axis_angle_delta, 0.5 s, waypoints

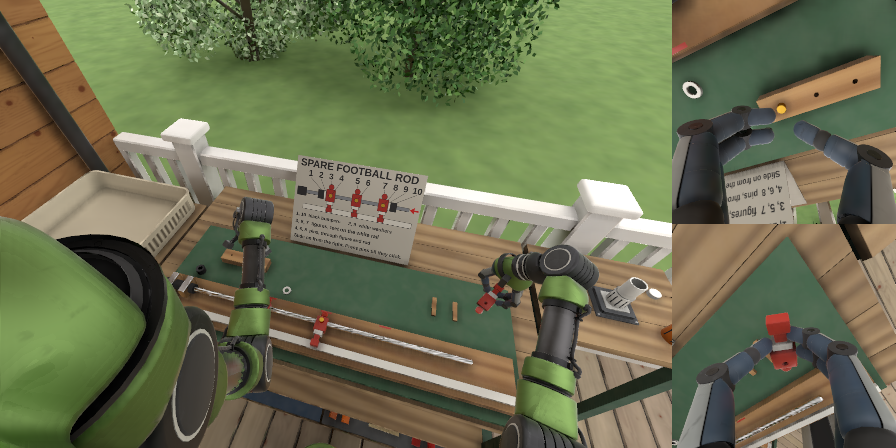R 669 -138 118, 8 0 -100, -37 -93 -3, 19, tips 0 -21 145, 12 10 147, -12 20 146. L 492 538 80, 0 0 -100, 23 97 0, 18, tips 0 18 130, 12 -17 131, -12 -17 131. Base. Head 29 47. Camera 102 39 837, 60 33 -73, 48 -88 0

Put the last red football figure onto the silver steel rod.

right position: -0.9 -0.5 6.0; rotation: -0.54 -0.57 0.62 51.8; gripper: 0.5; thumb: 0.0 0.9 -0.3; index: 0.0 -1.2 -0.5; middle: 0.0 -0.6 -0.2
left position: 0.0 0.0 0.1; rotation: 0.61 0.62 0.49 0.4; gripper: 1.8; thumb: 0.0 0.0 0.0; index: 0.0 0.0 0.0; middle: 0.0 0.0 0.0
base: 0.0 0.1 0.0
